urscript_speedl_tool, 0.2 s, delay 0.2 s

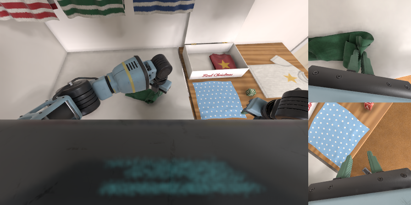R 392 451 181, 22 93 29, 79 0 -61, 40. L 20 556 357, -4 100 4, 84 6 -54, 9. Base. Head 0 62. Camera 728, 0 88 47, 100 0 0

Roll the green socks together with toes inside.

speedl(in_tool([0.000, 0.000, 0.000, 0.00, 0.00, 0.00]), a=5) # right
rq_move(163) # right
speedl(in_tool([0.002, -0.022, -0.032, -0.51, 0.00, -0.24]), a=5) # left
rq_move(238) # left
set_base([0.000, 0.000, 0.00])
set_head([0.00, 0.00])
